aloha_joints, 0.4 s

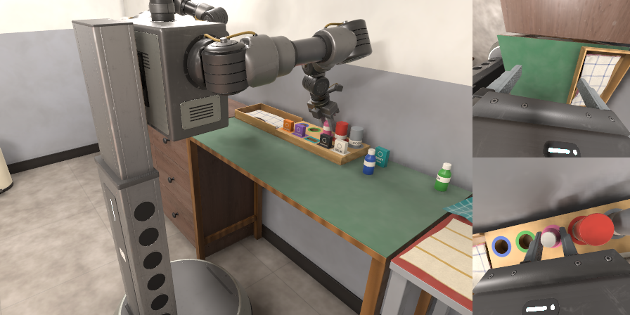R joints 96 11 -116 85 -58 -19 -16, 656 -108 67, 47 0 -88, -1 -100 -1, 33. L joints 121 46 -124 125 -69 11 67, 437 317 167, 0 0 -100, 99 -16 1, 110. Torso joints 709. Base. Camera -369 -887 547, 53 72 -44, 80 -60 -2
[2.113, 0.796, -2.157, 2.189, -1.207, 0.195, 1.162, 1.00, 1.671, 0.200, -2.024, 1.489, -1.005, -0.338, -0.275, 0.30, 0.709, 0.000, 0.000, 0.000]

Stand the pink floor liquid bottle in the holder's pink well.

[2.113, 0.797, -2.157, 2.189, -1.207, 0.195, 1.162, 1.00, 1.650, 0.197, -2.031, 1.479, -0.989, -0.353, -0.283, 0.28, 0.709, 0.000, 0.000, 0.000]
